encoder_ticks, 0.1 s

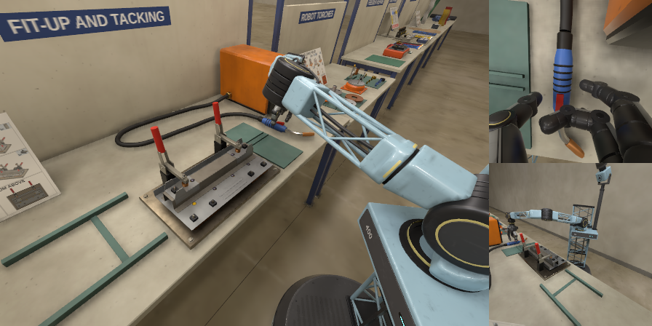R joints 42 79 -73 65 76 83 18, 359 -803 862, 7 3 -100, -52 -85 -6, 16, tips 0 -65 176, 30 24 178, 0 -25 119, -30 25 178. Torso joints 477. Base. Camera 472 284 1433, 4 -77 -64, -99 -10 5
2521,2941,1215,2782,2912,2991,2254,16,0,-65,176,30,24,178,0,-25,119,-30,25,178,477,0,0,2048

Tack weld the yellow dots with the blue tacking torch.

2500,2967,1189,2785,2904,2970,2285,17,0,-65,176,30,24,177,0,-25,120,-30,25,177,477,0,0,2048
